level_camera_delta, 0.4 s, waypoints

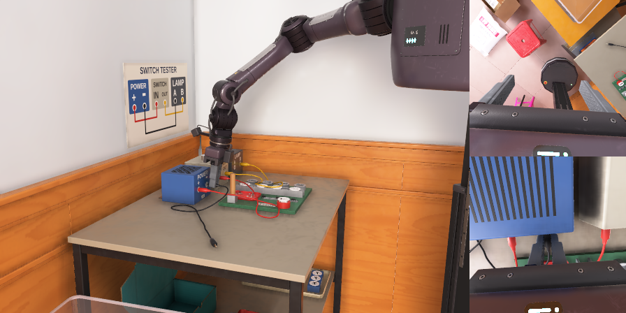R -65 364 1333, -15 99 6, 35 0 94, 11. L 128 -110 603, 0 100 0, -34 0 94, 110. Base. Camera 413, 0 21 98, 100 0 0

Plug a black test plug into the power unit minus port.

R482498506500500501489 L501500499500500500500 B500500500
